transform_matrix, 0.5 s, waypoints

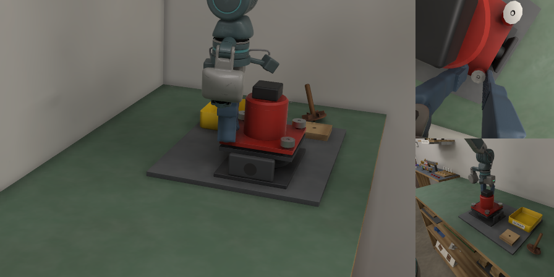R 615 184 86, -1 0 -100, -46 89 0, 34. Camera 40 1086 488, 53 -77 -36, -82 -58 4
matrix: -0.887 -0.461 -0.010 0.615 -0.461 0.887 -0.001 0.184 0.009 0.004 -1.000 0.086; gripper: 0.034

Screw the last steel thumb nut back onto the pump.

matrix: -0.329 -0.944 -0.004 0.605 -0.944 0.329 -0.004 0.178 0.005 0.002 -1.000 0.086
